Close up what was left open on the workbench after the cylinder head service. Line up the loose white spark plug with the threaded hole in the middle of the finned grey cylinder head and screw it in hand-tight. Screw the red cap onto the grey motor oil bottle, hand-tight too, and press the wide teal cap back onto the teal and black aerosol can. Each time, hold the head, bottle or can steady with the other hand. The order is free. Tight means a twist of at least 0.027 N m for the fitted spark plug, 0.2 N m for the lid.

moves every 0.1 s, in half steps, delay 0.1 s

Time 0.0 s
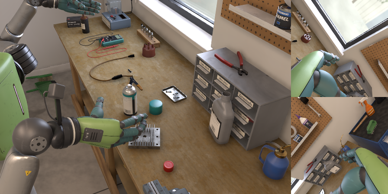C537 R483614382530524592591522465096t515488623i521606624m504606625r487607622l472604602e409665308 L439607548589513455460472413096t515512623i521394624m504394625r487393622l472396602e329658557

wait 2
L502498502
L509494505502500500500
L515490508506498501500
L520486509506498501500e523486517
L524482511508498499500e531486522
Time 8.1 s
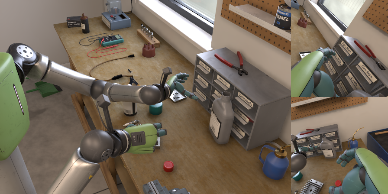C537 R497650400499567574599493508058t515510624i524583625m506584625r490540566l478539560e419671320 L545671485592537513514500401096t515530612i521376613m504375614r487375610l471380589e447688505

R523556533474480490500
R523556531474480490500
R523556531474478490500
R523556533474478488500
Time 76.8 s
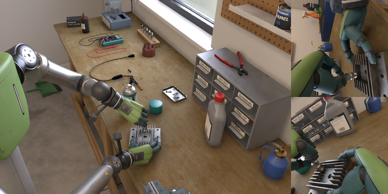C537 R495716453504541591600500496079t515502625i524596626m507596625r490543556l478542551e425684339 L495700464552574543436500577000t517464624i517445626m507455563r490457556l478458551e423698531

L500520500
hold
hold
L500510498
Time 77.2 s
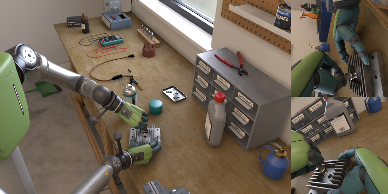C537 R495716453504541591600500496079t515502625i524596626m507596625r490543556l478542551e425684339 L495703464551574543436500577000t517464624i517445626m507455563r490457556l478458551e421699532

L500518498498500500500
L500520498
L502516500
L500514500
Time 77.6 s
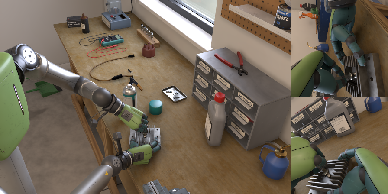C537 R495716453504541591600500496079t515502625i524596626m507596625r490543556l478542551e425684339 L495707464551575542436501577000t517464624i517445626m507455563r490457556l478458551e419700532

L500510500
L500506500
L500506500500502500500
L500504502500510500500
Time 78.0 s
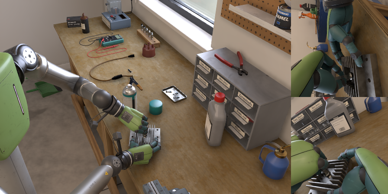C537 R495716453504541591600500496079t515502625i524595626m507596625r490543556l478542551e425684339 L495708464552575542436501577000t516463624i517444626m507455563r490457556l478458551e418701532

L498504502500520502500
L499504504500528502500
L497504505500534500500
L497504505500538500500
